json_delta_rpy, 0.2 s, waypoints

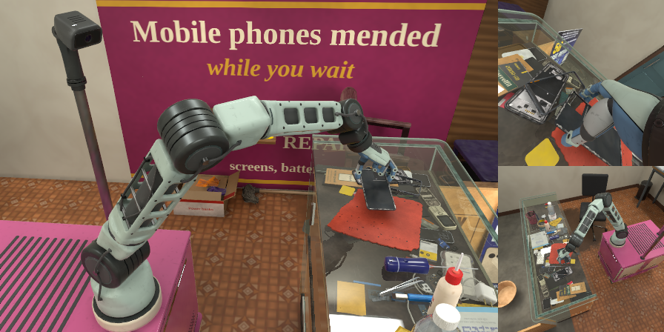R 938 150 57, 2 5 -100, 100 0 2, 69, tips 12 0 105, 20 81 106, 5 81 106, -9 35 47, -18 35 43. Camera 683 -787 663, -8 84 -53, 100 9 -1

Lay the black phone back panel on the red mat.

{"arm": {"position": {"x": 4.9, "y": -51.7, "z": -29.9}, "rotation": {"roll": -0.1, "pitch": 0.0, "yaw": -0.1}, "grip": 0.67, "thumb": {"thumb_x": 0.1, "thumb_y": 12.0, "thumb_z": 0.4}, "index": {"index_x": 0.0, "index_y": -8.1, "index_z": 0.9}, "middle": {"middle_x": -0.1, "middle_y": -5.0, "middle_z": 0.0}, "ring": {"ring_x": 0.8, "ring_y": -0.7, "ring_z": 0.6}, "little": {"little_x": 0.6, "little_y": -0.9, "little_z": 0.9}}}
